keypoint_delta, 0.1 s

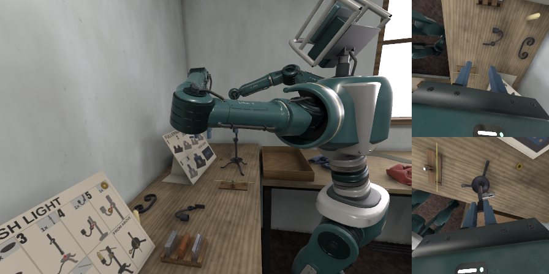R 154 258 1100, 0 100 0, -28 0 96, 16. L -23 175 709, 0 100 0, -94 0 35, 40. Base. Camera 498, -2 25 97, 100 7 0

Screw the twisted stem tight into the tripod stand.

R501498500500500487502500512 L500500500 B500500500
